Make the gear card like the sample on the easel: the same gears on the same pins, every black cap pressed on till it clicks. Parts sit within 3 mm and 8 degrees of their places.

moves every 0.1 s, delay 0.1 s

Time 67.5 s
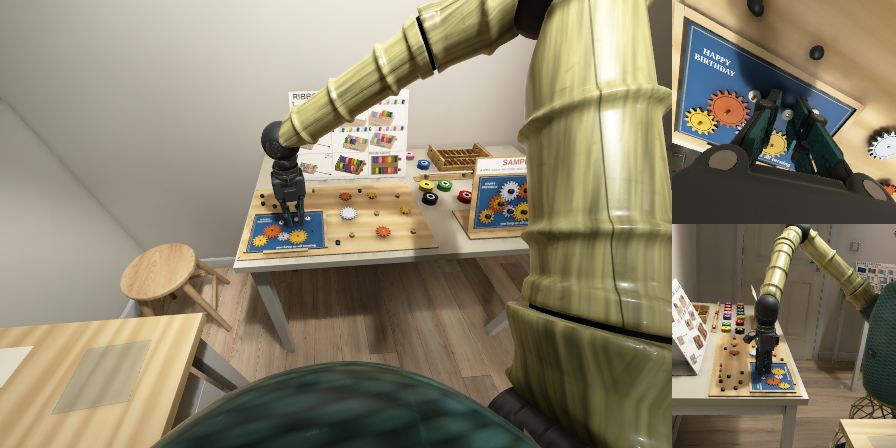C545 R471617376501600499597499526018e568496347

R500502499500500500512
hold
R500501500
hold
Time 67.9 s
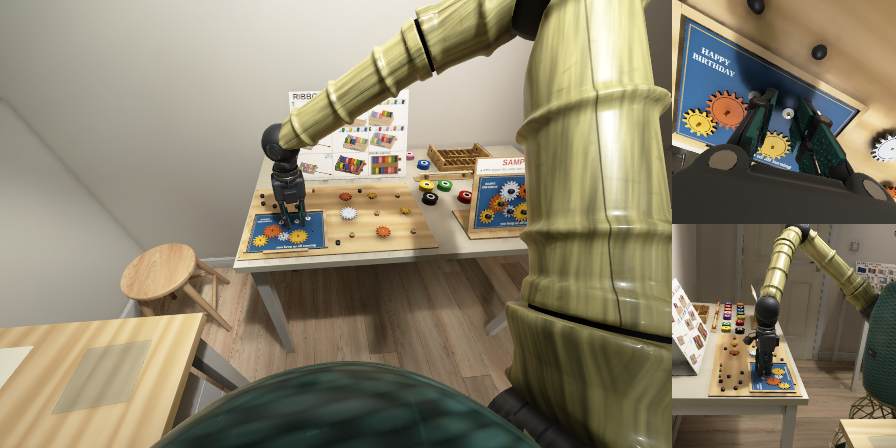C545 R471618376501600499597499526030e567497348

R500500500
hold
hold
hold
R500489500e505498498
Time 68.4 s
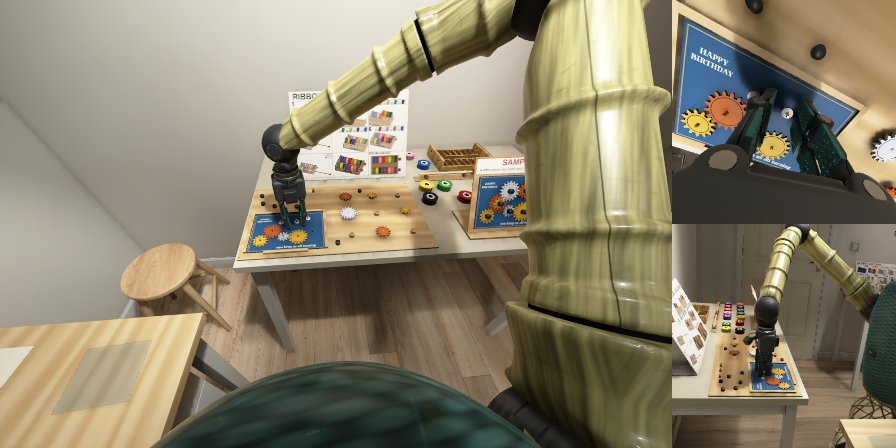C545 R471618376501600499597499526030e567497347

R501480501500500500522e509495495
R510483507e514496495
R519491514e519501497
R529497522500500500500e526505499
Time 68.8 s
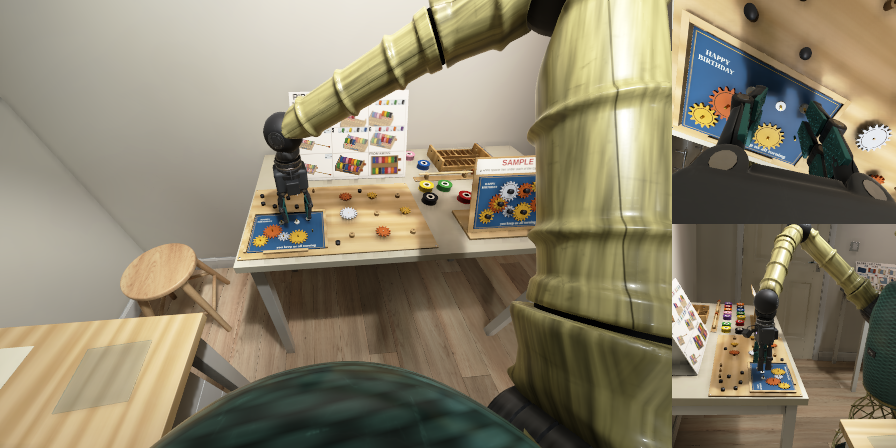C545 R475612379501600499597499526052e574496346

R536499527e530508499
R538500529e530509499
R538500529e529509499
R537500529e527509498
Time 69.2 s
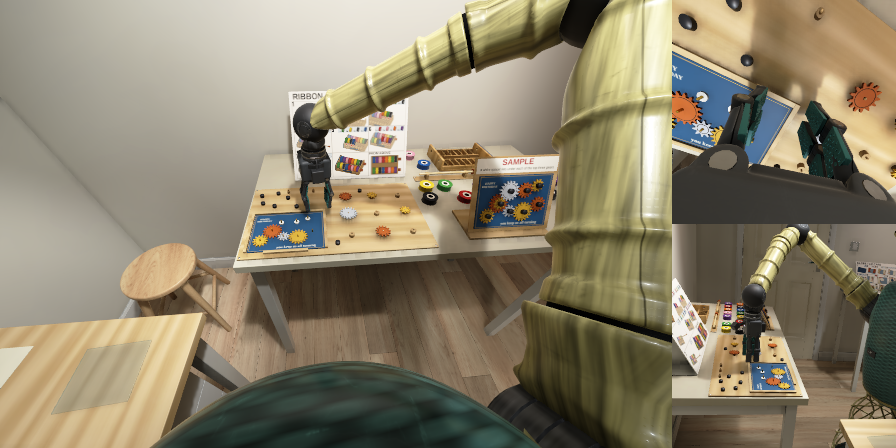C545 R491611392501600499597500526052e587500345

R537500528501501499500e525509498
R533500525
R527500520
R519501515
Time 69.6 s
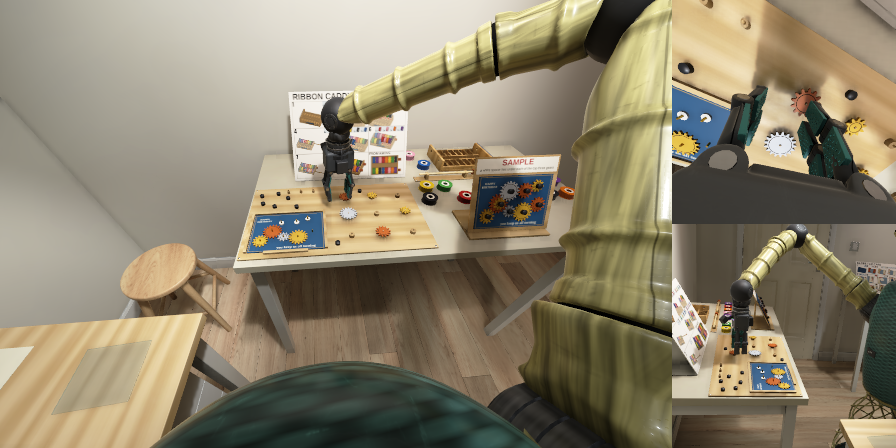C545 R506612403501600500597499525052e596503345

R512502510
R506502505500501500500
hold
hold
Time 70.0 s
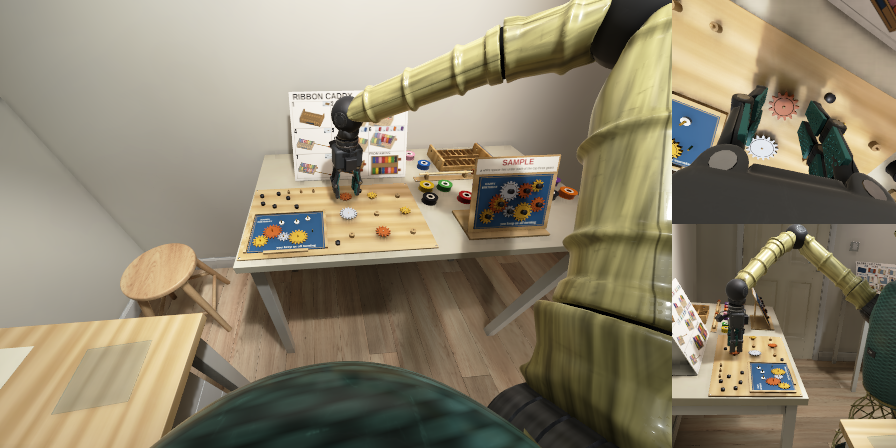C545 R509612406501600499597499524052e598504344

hold
hold
R500505499e501505503
R499510499500499500500
R499511500
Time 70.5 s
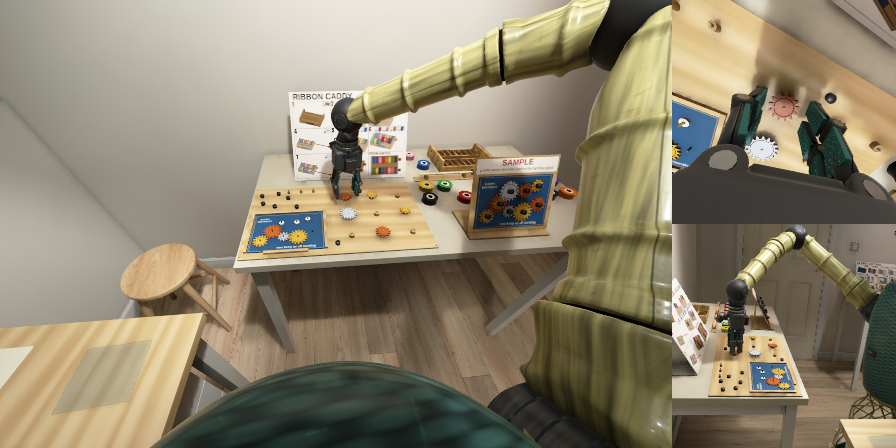C545 R509614405501600500597499525052e598506345

R500508500
R500504499
hold
hold
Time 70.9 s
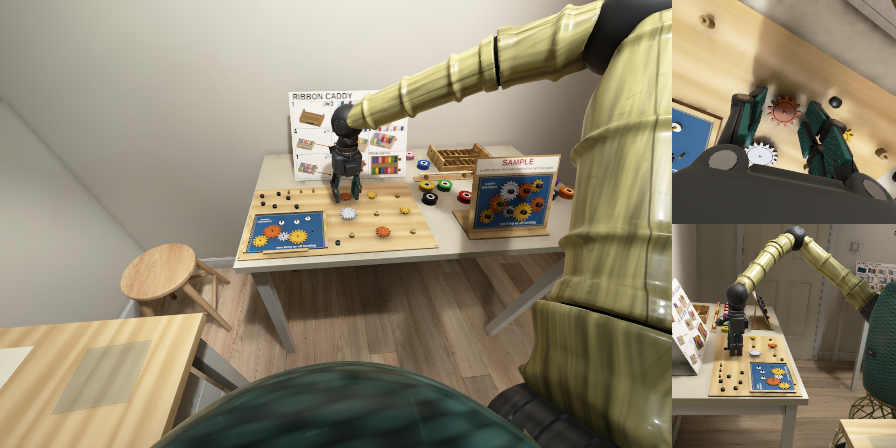C545 R509617405501600500597499525052e598506346

R499499500500500500479
hold
R500500500
hold
hold
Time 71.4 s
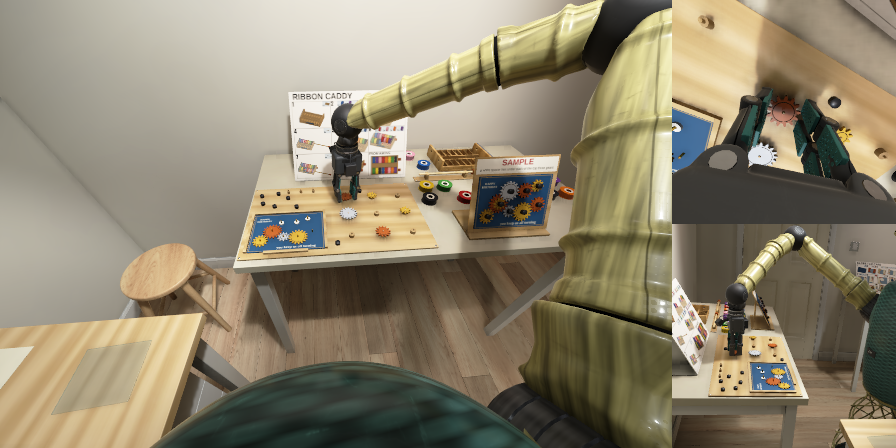C545 R509617406501600500597499525040e598506346

hold
R499492499
R498485497
R492485488500499500500
R484492476500498500500e496492496
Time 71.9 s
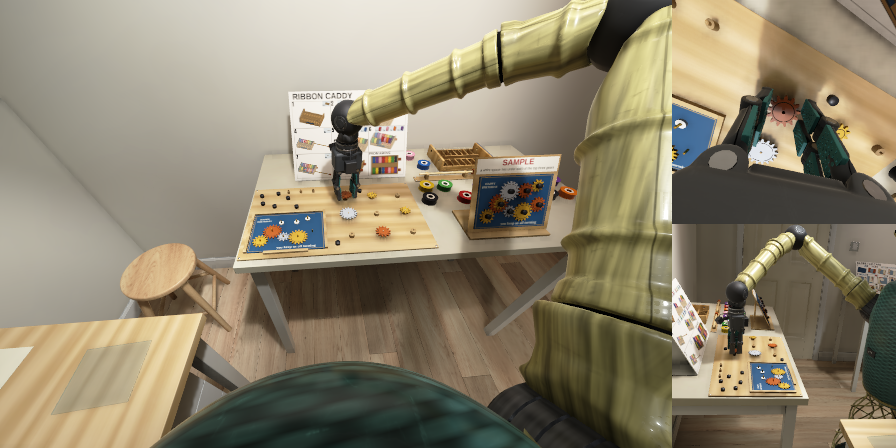C545 R508613404501600500597499525040e598504344

R477497465500498500500e491491496
R472499458499497500500e487488496
R470499455499496500500e484487497
R471500455500496500500e483487497
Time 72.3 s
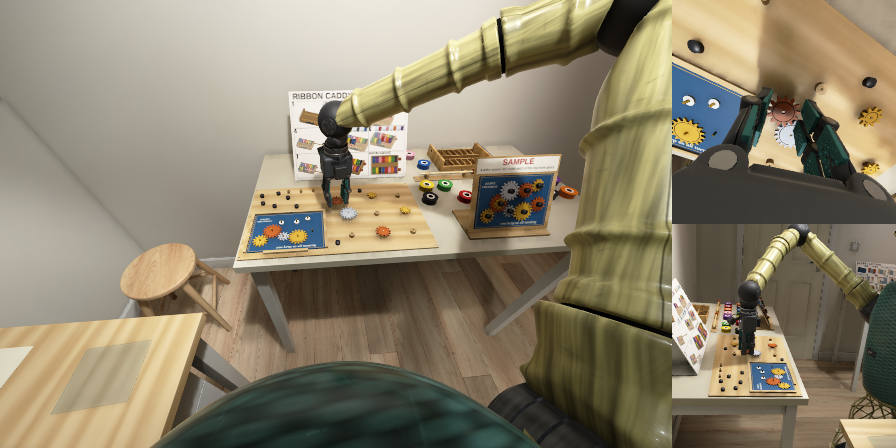C545 R500611391501600500596499528040e594500343

R474500459500497500500e483489497
R477500465499498501500
R482503473499498501500
R487506480
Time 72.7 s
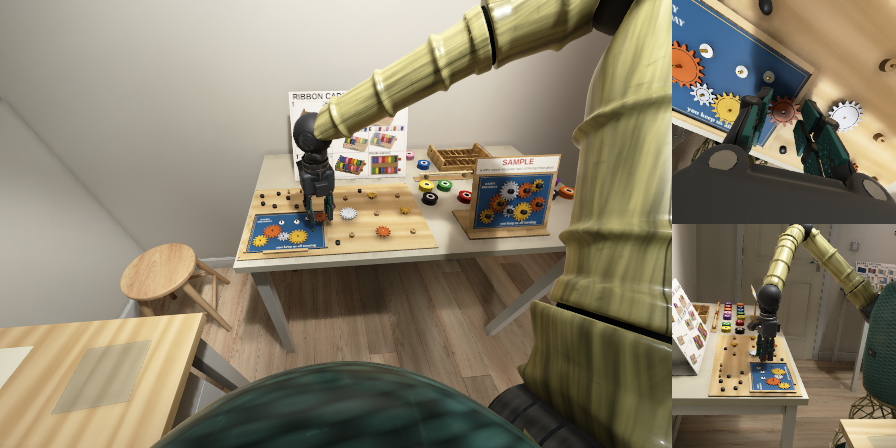C545 R488612373501600500594499533040e587494341

R492506487499499500500
R495503493
hold
R499501499
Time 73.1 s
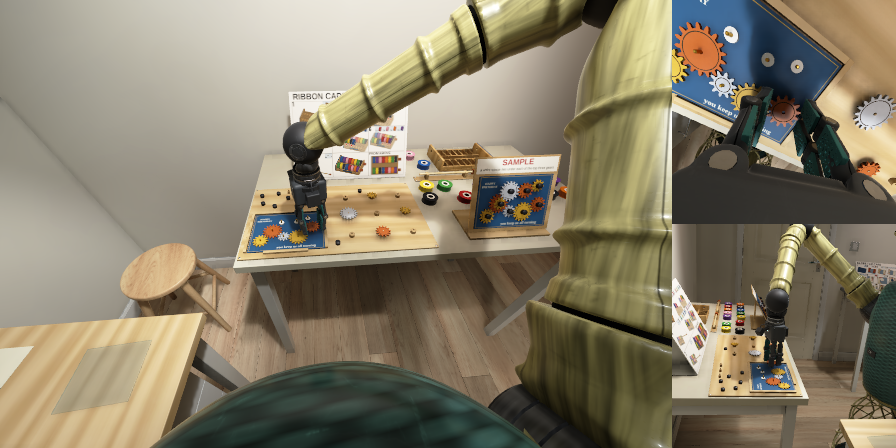C545 R484614367501600499594499534040e582493341

hold
R500500500
hold
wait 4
R500503500
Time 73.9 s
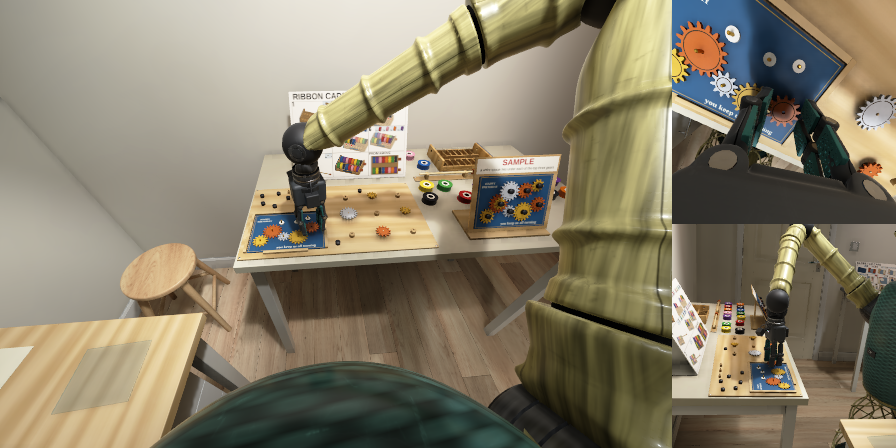C545 R484614367501600499594499534040e582493342

R501506501501501500500
R501507501
R500505500500501500500e499504503
R499503499e500504503
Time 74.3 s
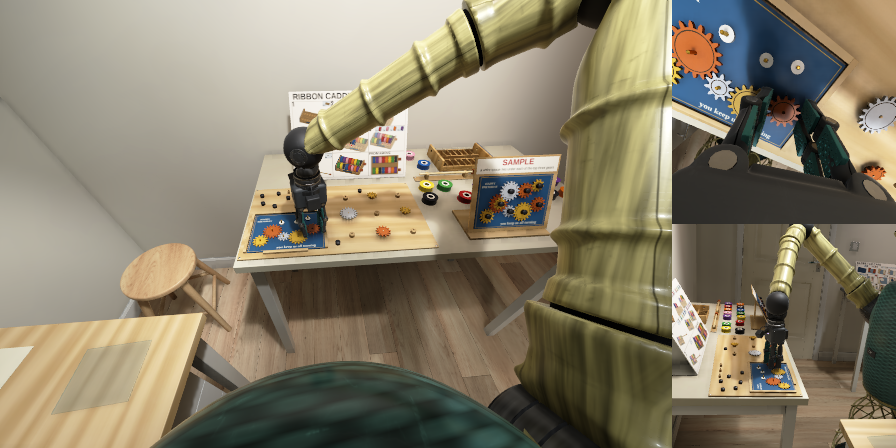C545 R484616367501600500594499533040e581494342

hold
hold
hold
R500501500
R500501500500500500510
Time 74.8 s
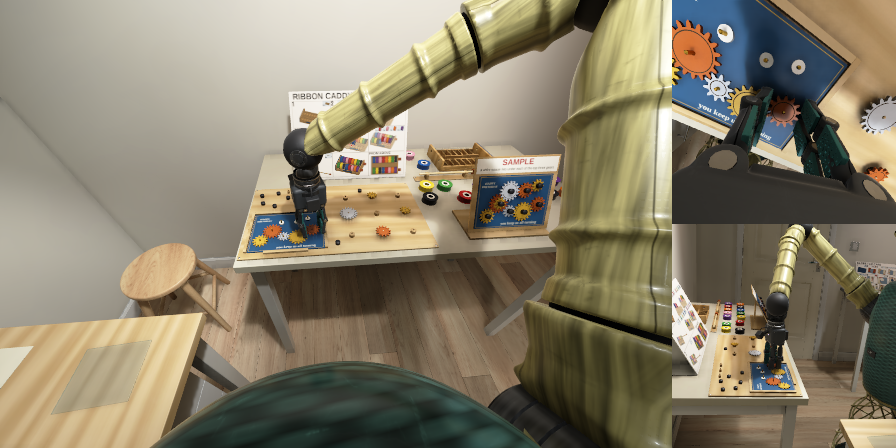C545 R484617367501600500594499533040e581494343

R500501500500500500507
hold
hold
hold
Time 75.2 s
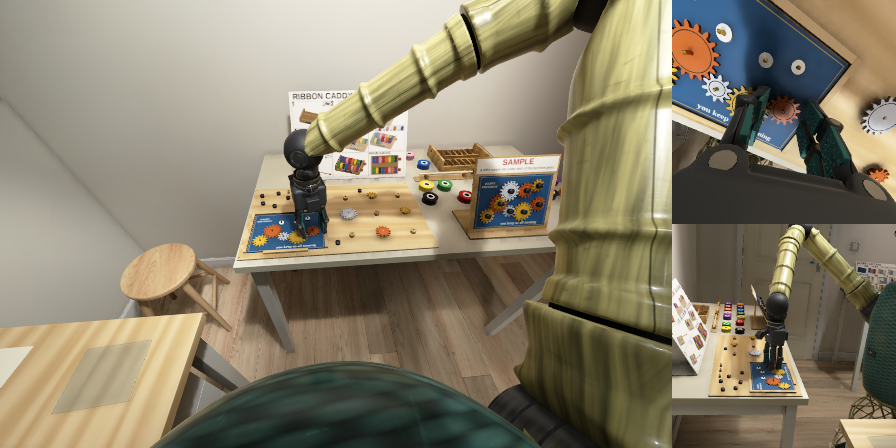C545 R484617367501600500594499533047e581494343

hold
R500491500
R502483501500499500496
R510485508500498500500
R519492517500496500500e522507499
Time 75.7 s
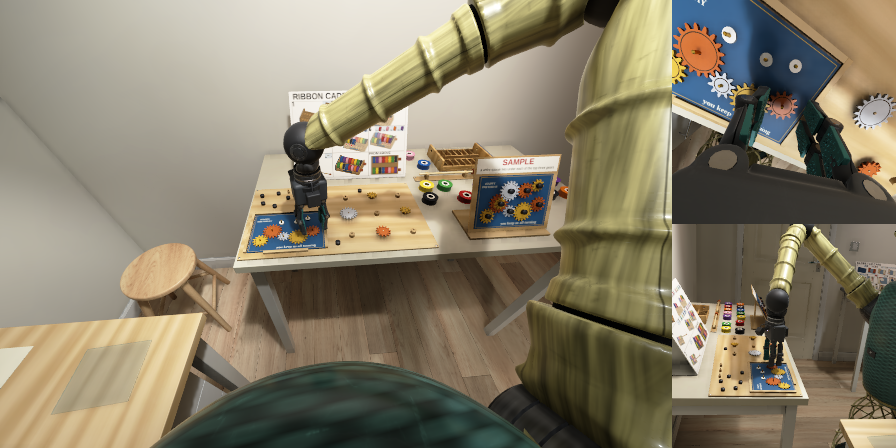C545 R486612369501600500594499534047e585493341

R529497525500493500500e531513501
R536499530500492500500e534515499
R538500532500492500500e533516498
R537500533500491499500e531517499
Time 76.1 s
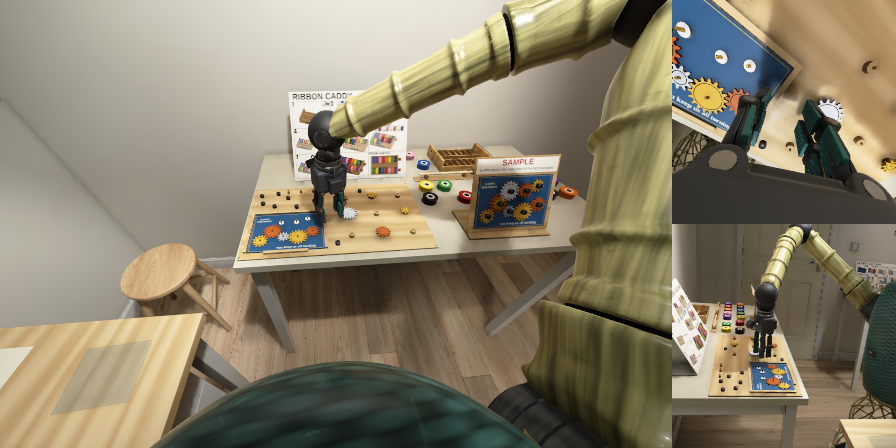C545 R499611379501600499590500543043e595498341

R538500533501491499500e529516498
R538500532501491500500e528515496
R538500532500491500500e526516497
R537500532500492499500e523515497
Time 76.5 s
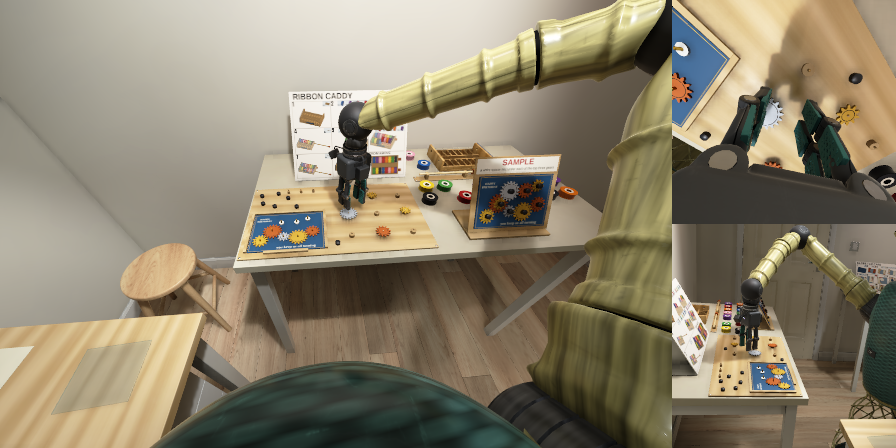C545 R515611394500600500583500556043e609505340

R533500529501493499500e518513497
R527500523501494499500e514511498
R519501517500495499500
R512502511500497500500
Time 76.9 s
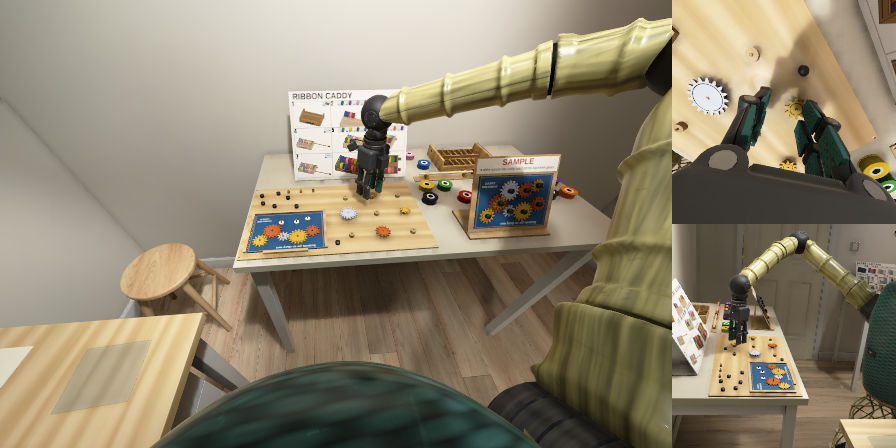C545 R529612405501600500577500564043e618512339

R506501505
hold
hold
hold
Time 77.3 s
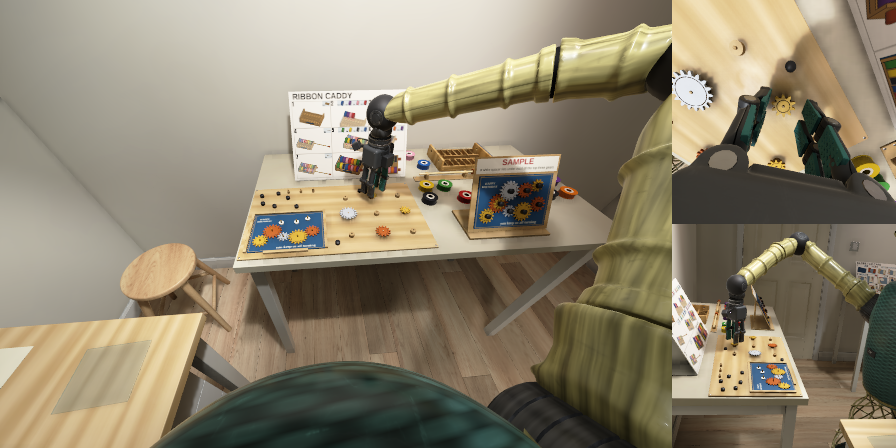C545 R532612407501600499576500565043e620513339

hold
R499505500
R498510499
R498510499
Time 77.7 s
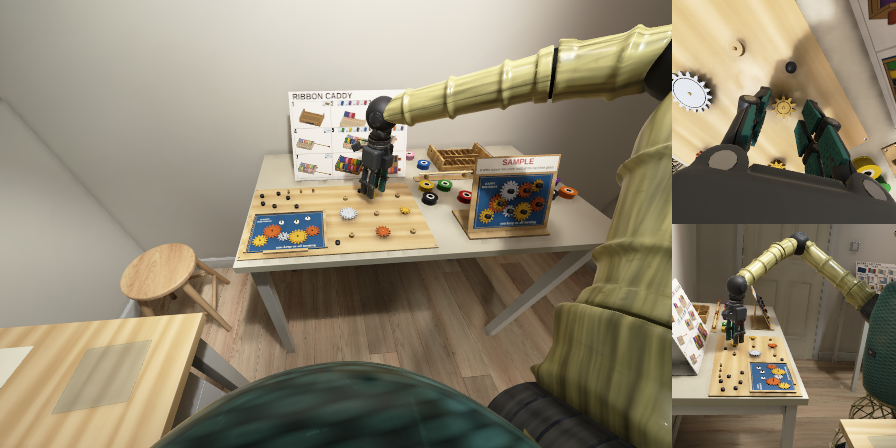C545 R531614408501600500576500565043e620513339

R499507500
R500504500
hold
hold
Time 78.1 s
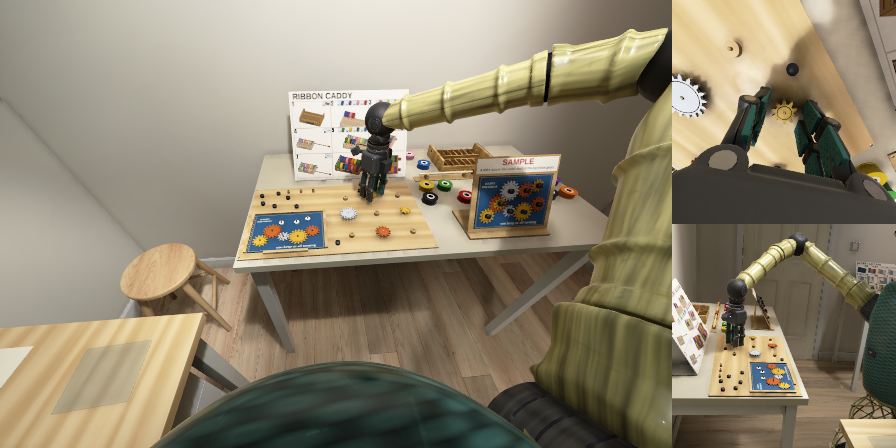C545 R531616407501600500576500565043e619514340

R500500499500500499477
hold
R499499500
hold
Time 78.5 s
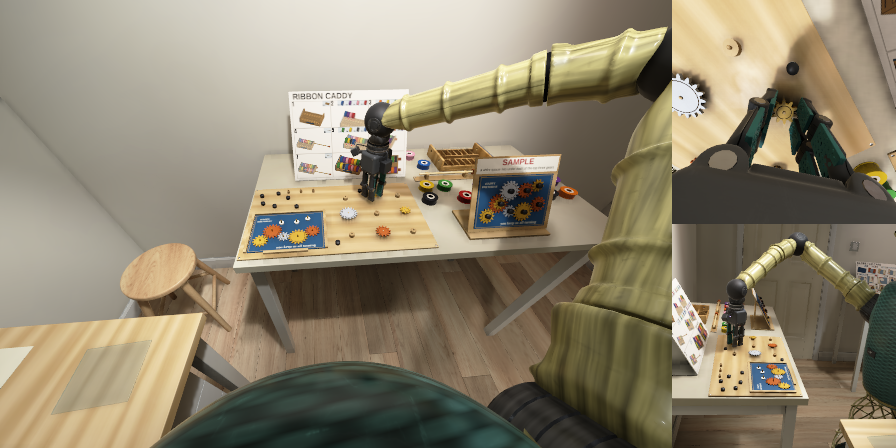C545 R531616407502600500576499565028e618514340

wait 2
R499500500501500501490
R499498500
R499492500500500500500
R497486499e501497497
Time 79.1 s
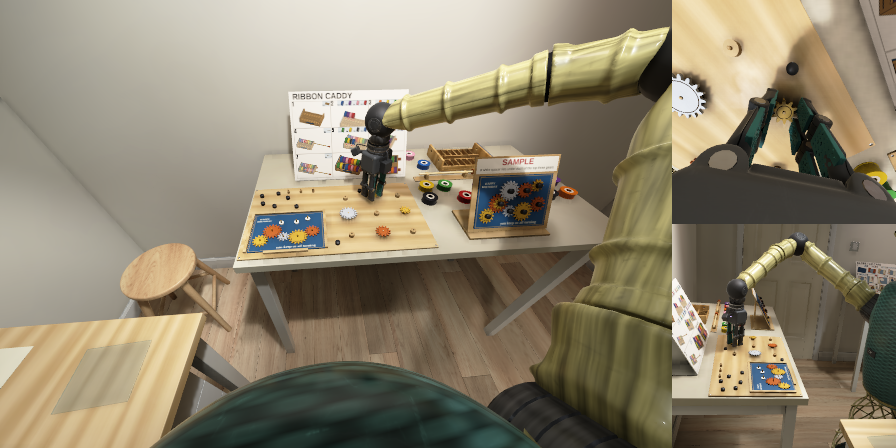C545 R531616407501600500576499565028e618513339

R488486493e497495499
R478492487e489492503
R465497482500499500500e480490506
R458499478e474490508
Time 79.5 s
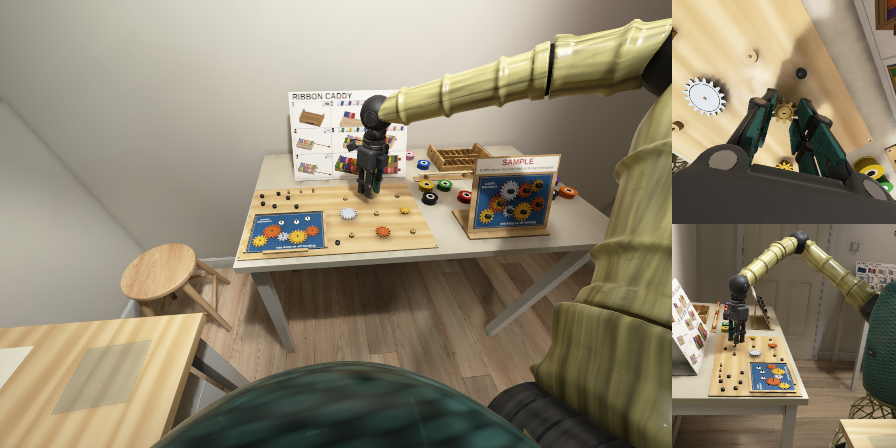C545 R526612405501600500576499565028e616511339

R456499476e471489509
R456499476e470490510
R456500476500499500500e469491509
R456501476e468492509
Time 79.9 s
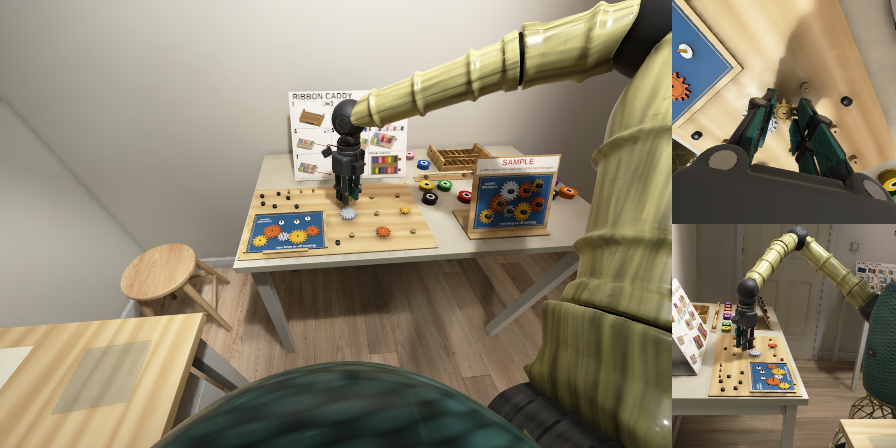C545 R508611395502600500575498566028e604506343

R456500476499499501500
R456500477
R456500477e464493507
R456500476500499500500e464494506
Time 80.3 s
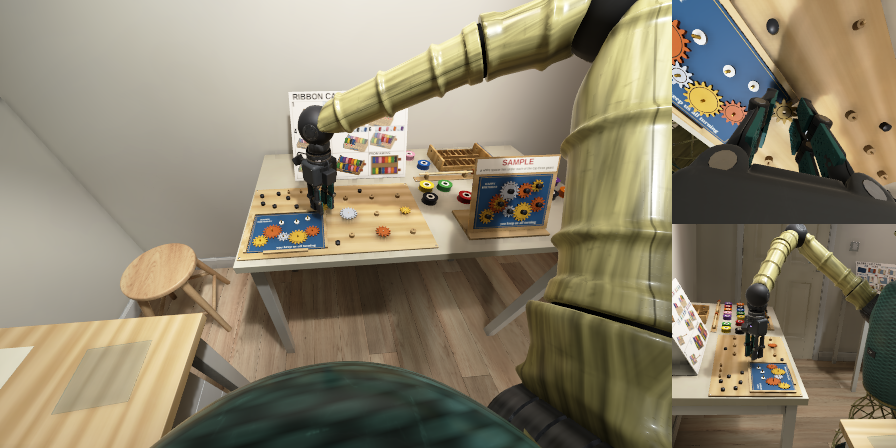C545 R486612383502600500574499567028e584501347

R456500476e463495505
R457500477500499501500e463495504
R460499479e466496503
R466500482e470497502
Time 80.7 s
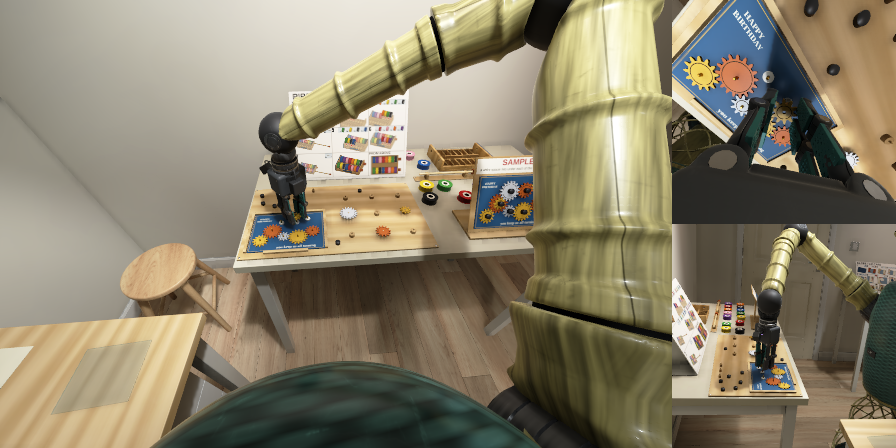C545 R469612374502600500573498568028e572499349

R474501486e476499501
R481502490e483500501
R488503493
R493503496500499500500
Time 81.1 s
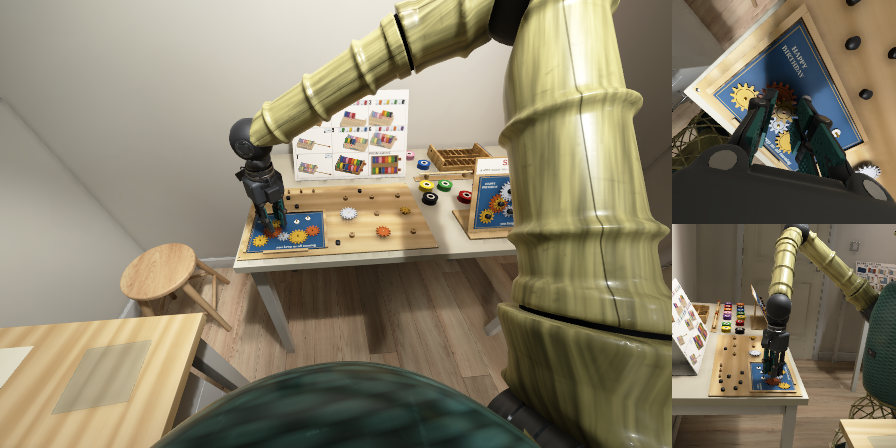C545 R457612367501600500573499568028e560498349

R497502498
hold
hold
hold
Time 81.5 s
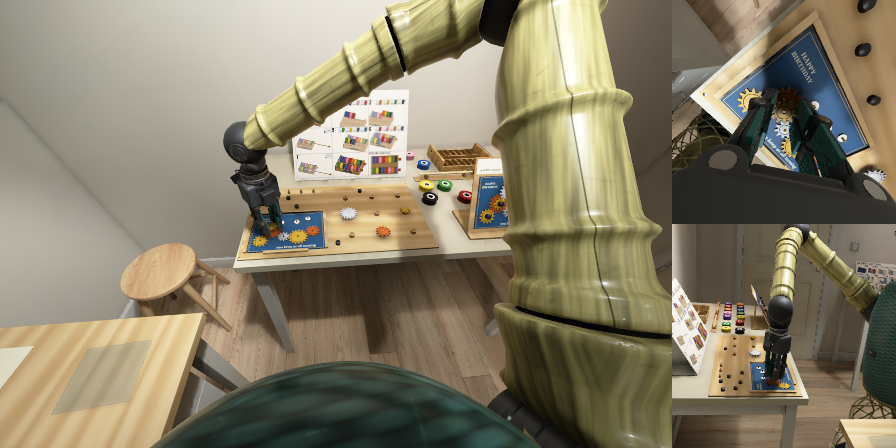C545 R455613366501600500573499569028e558498349

hold
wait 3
R500503500500501500500
R501506500500502500500
R501507500
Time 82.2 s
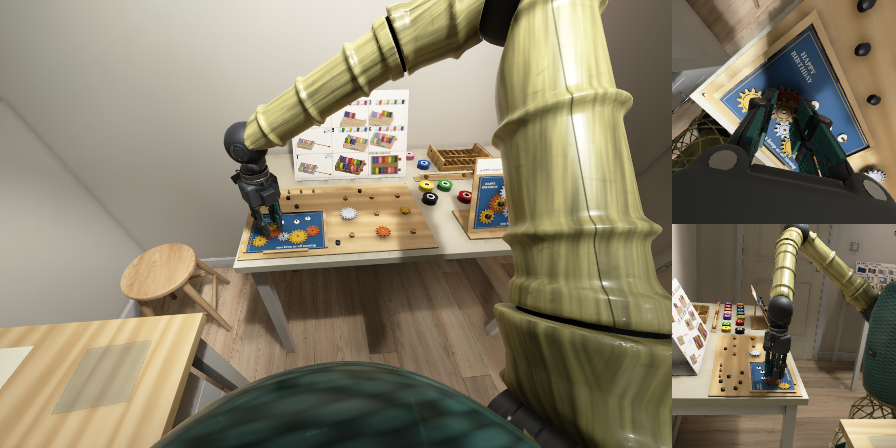C545 R455613366501600500573499568028e558498349

R500505500
R500503500
hold
hold
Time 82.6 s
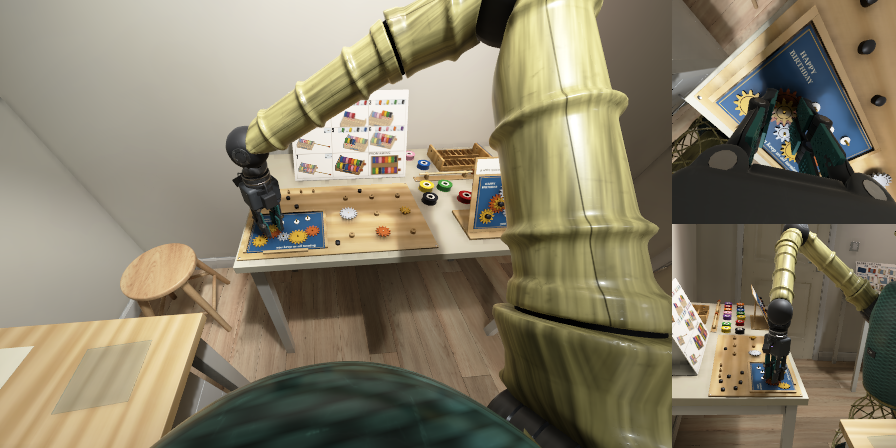C545 R455616366501600500574499567028e557499350

hold
R500502500
R500505500
hold
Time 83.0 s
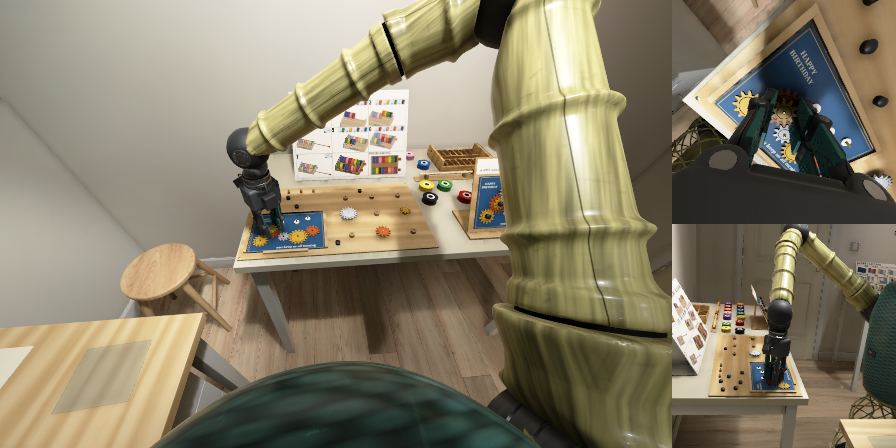C545 R455616366501600500574499567028e557499350

R500501500500500500510
R500500499500500500507
hold
hold
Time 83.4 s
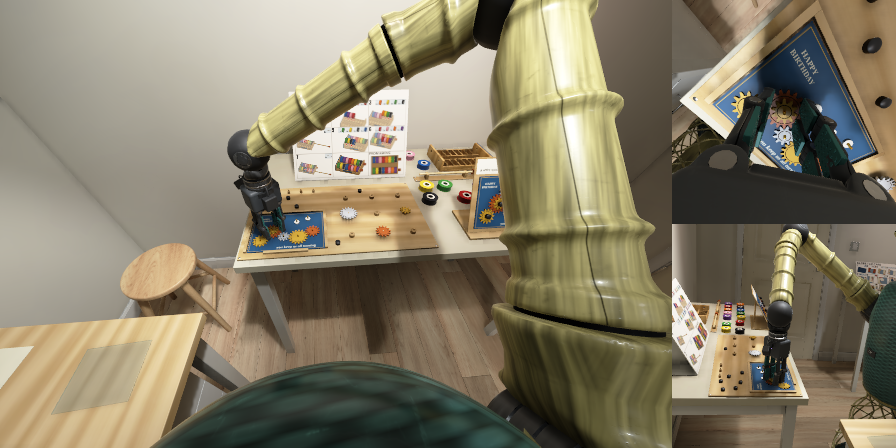C545 R455617366501600500574499567035e557499350

hold
hold
R500491500
R502483501500501500530e508495496
R511485504500506500500e515494495
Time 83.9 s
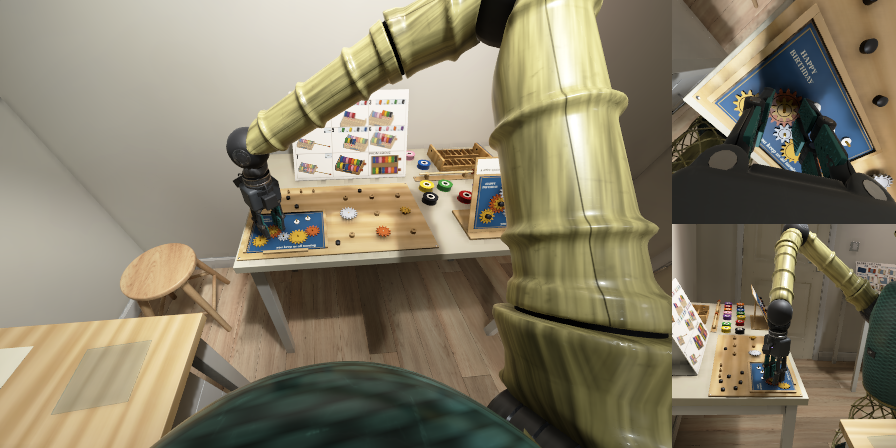C545 R455615366501600500574499567035e557499350

R523493508500512500500e520493493
R534497511500518500500e526491490
R542498513500522500500e531490489
R545499514500524500500e532491488
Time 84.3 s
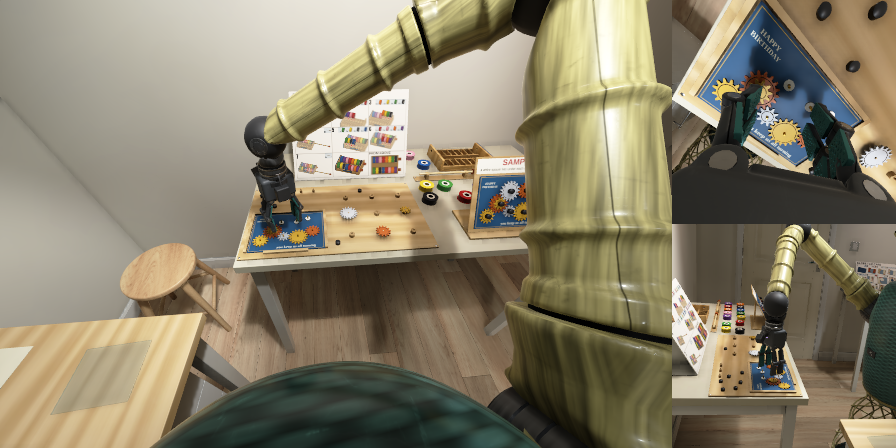C545 R467612370501600500587499550065e566495347

R545500515500524500500e530492487
R545500515500524499500e529492486
R545500514501523499500e528493486
R545500514501523499500e527493485
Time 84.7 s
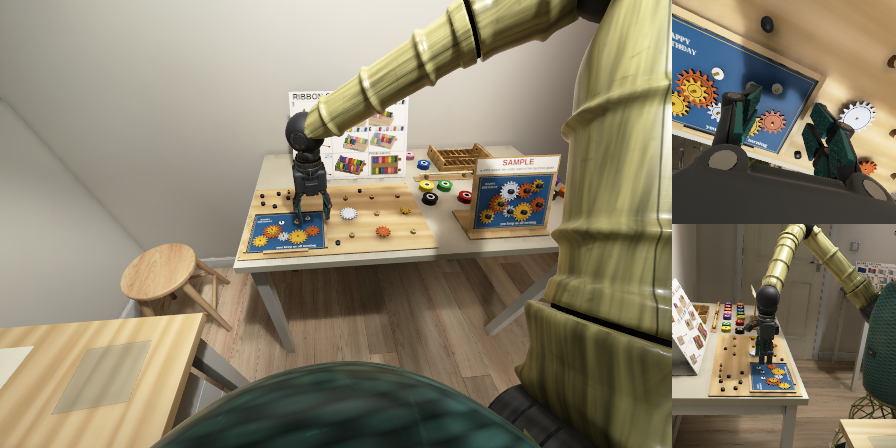C545 R487612377501600500599499515065e580492341

R544500514500523499500e525494485
R538499513500521499500e522495487
R532500510500517499500
R523502507500512499500
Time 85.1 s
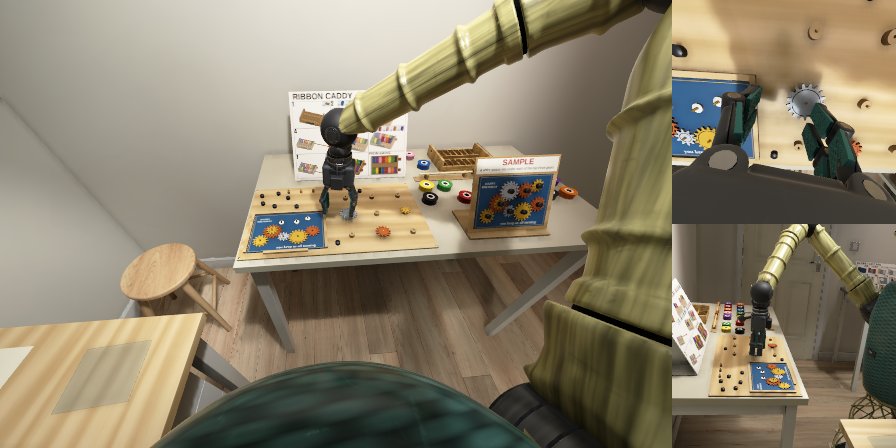C545 R507612383501600500598499479065e594489334

R515504505500508499500
R507502503501504500500
R502500501
hold
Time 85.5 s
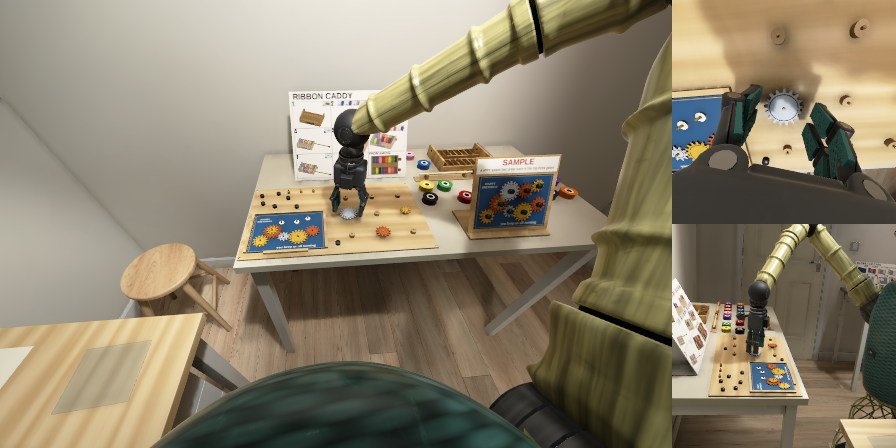C545 R511613385501600500596499472065e596489332

hold
hold
hold
R499505500499500500500
R499510500
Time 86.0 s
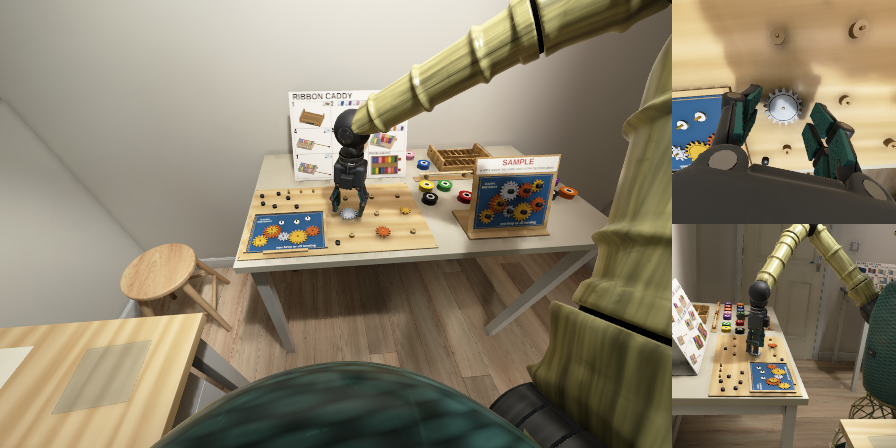C545 R511613384501600501596499472065e596489332

R499511500e499506506
R499507499
R500503499
hold
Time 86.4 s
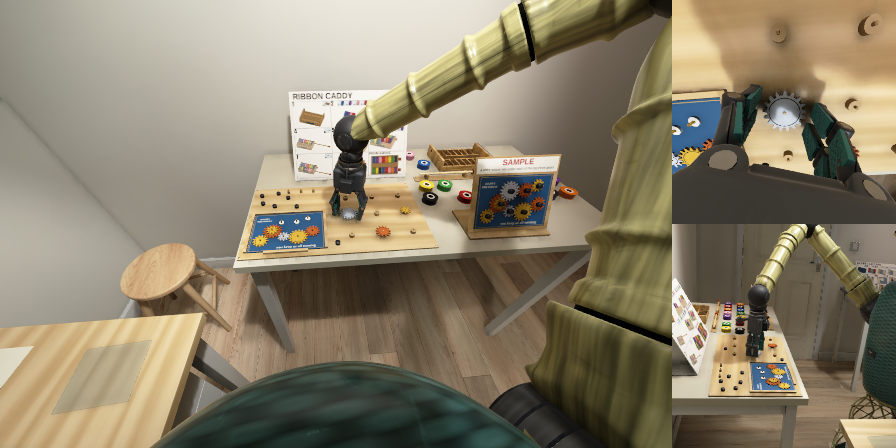C545 R511617384501600500596499472065e595491335

R500500500500500500479
hold
hold
hold
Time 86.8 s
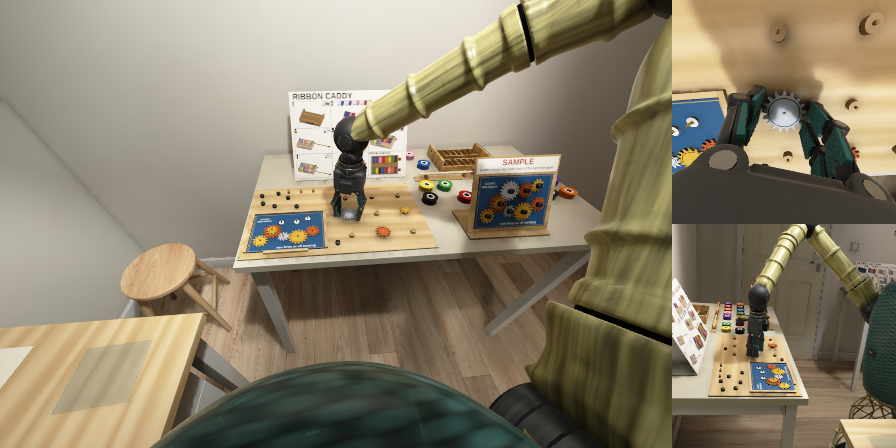C545 R511617384501600500596499472053e595491335

hold
hold
R499491500
R497484499
R488485497500502500500
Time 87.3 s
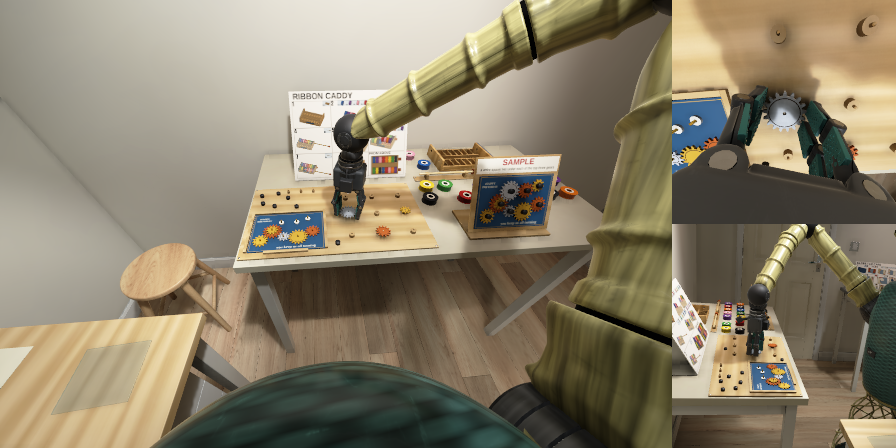C545 R511615384501600500596499472052e595490334

R475492496500504500500e481494503
R463498494500507500500e468494507
R456500492500509500500e459493507
R452499491500509500500e456494507
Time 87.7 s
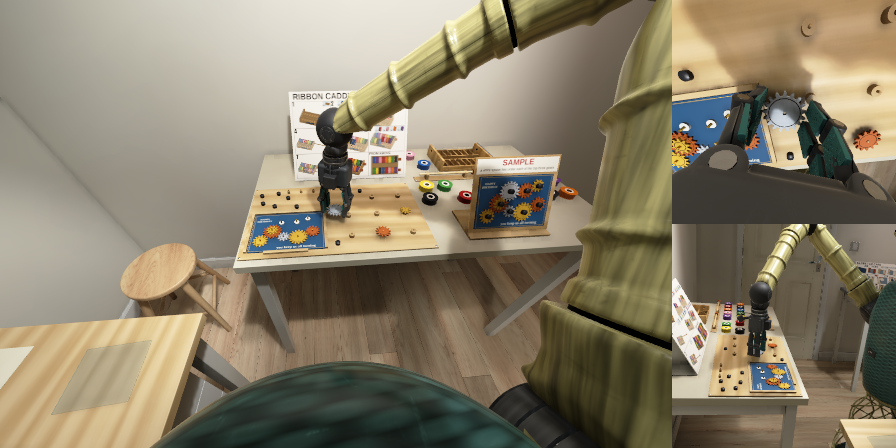C545 R496612382501600500593499462052e582486335

R452500491500508500500e457495506
R453501491500509501500e457496504
R454500492500509501500e458497502
R458499492500508501500e462498501
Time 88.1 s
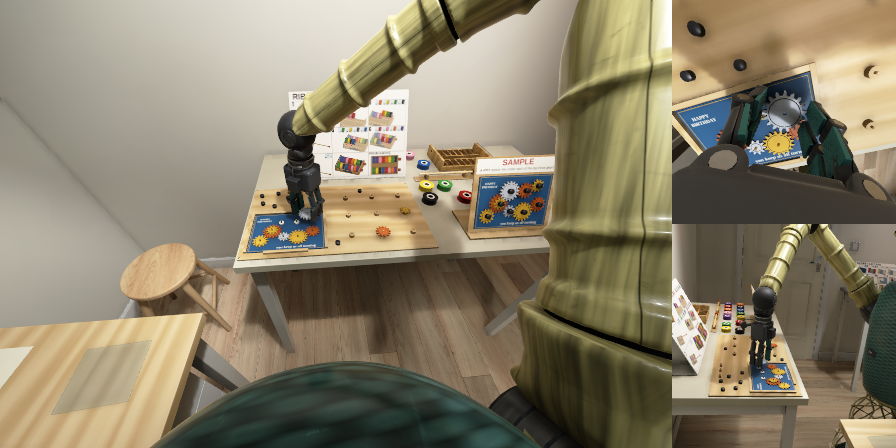C545 R475612378501600499587498450052e562484337

R463500493500507500500e467499501
R472502495500505500500
R479504496500504501500
R487505497
